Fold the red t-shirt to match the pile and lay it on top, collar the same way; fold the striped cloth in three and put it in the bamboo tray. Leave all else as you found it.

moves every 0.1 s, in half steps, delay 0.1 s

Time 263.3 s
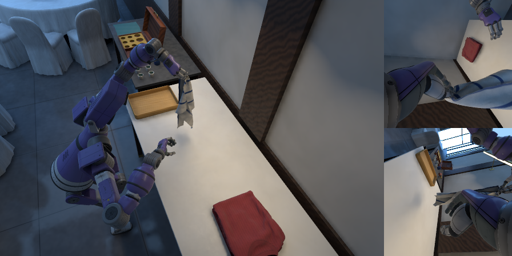C548 R488784467565565539470476592034t515523624i521571625m504571626r488572621e435772361 L500709531566571527459503591000t515460625i521448626m507449626r487453622e412725557

R504468541502480473500
R506468542503480475500
R505468545503480475500
R507470547503480475500
R507470547504480476500
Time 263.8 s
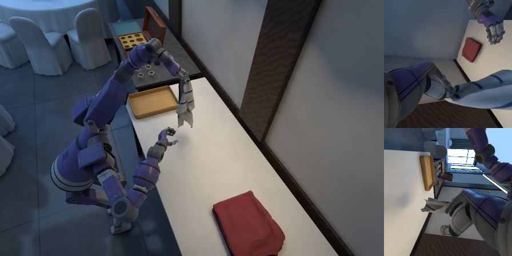C548 R490773481570545555445485582034t515523624i521571625m504571626r488572621e445769367 L500709531566571527459503591000t515460625i521448626m507449626r487453622e412725557

R513470550506482477500
R517472554507484476500e541484538
R520474557507484479500e542484540
R521474555506484480500
R521476555506486480500
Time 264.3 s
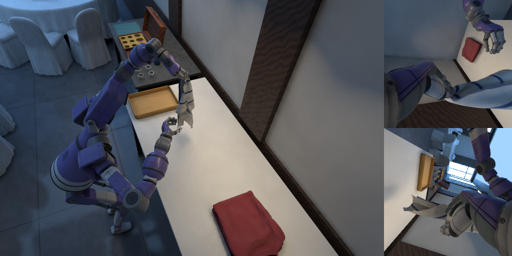C548 R495766495568529567432493573034t515523624i521571625m504571626r488572621e457765377 L500709531566571527459503591000t515460625i521448626m507449626r487453622e412725558

R521478555506486480500
R521480552506488483500
R518482544504490487500
R511488525503494492500
hold
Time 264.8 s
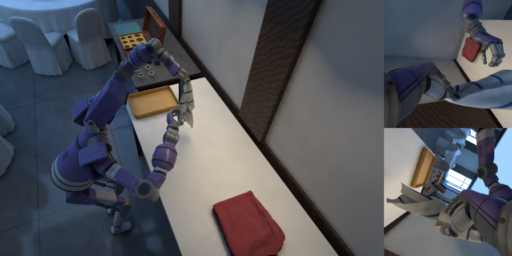C548 R500760507564518575424500565034t515523624i521571625m504571626r488572621e466767389 L501709531566571527459503591000t515460625i521448626m507449626r487453622e412725558

hold
hold
hold
R506502506
R511502511
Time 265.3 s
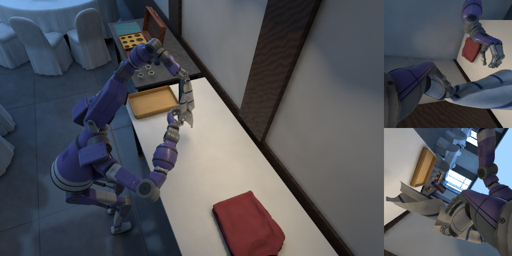C548 R500760508564517575424500565034t515523624i521571625m504571626r488572621e466767389 L500709531566571527459503591000t515460625i521448626m507449626r487453622e412725558

R514500514
R515500516
R515502518e511494520
R520502520
R520500520
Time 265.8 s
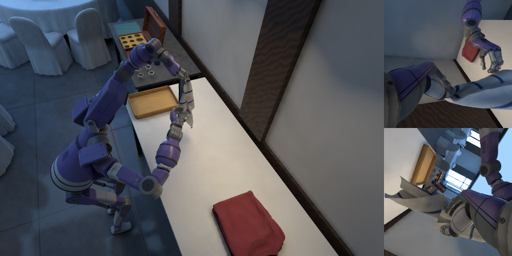C548 R505760512564517575424500565034t515523624i521571625m504571626r488572621e469767394 L500709531566571527459503591000t515460625i521448626m507449626r487453622e412725557

R520502520
R520502520
R521502521
R521502521
R520502520
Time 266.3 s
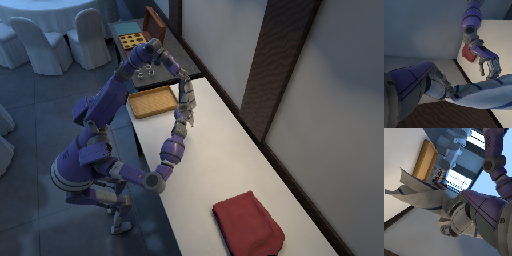C548 R510761518564517575424500565034t515523624i521571625m504571626r488572621e472768401 L500709531566571527459503591000t515460625i521448626m507449626r487453622e412725557

R517500517
R515500516
R514500514
R513502513e504496513
hold
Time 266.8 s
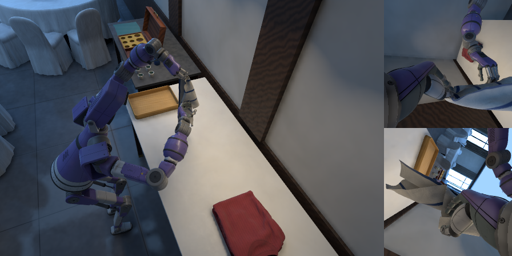C548 R514761522564517575424500565034t515523624i521571625m504571626r488572621e475769406 L500709531566571527459503591000t515460625i521448626m507449626r487453622e412725557

R503500503
hold
hold
hold
hold
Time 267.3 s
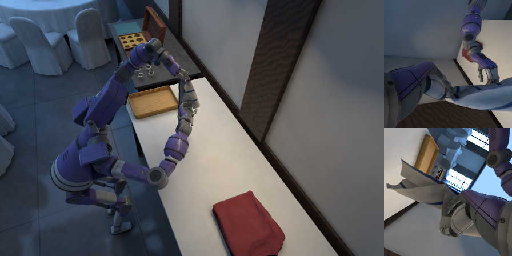C548 R515761523564517575424500565034t515523624i521571625m504571626r488572621e475769407 L500709531566571527459503591000t515460625i521448626m507449626r487453622e412725557

hold
hold
hold
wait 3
R500502500501500499500t500495500i500504500m500504499r500505500
R500504500504500496500t500489500i500510500m500510499r500510500
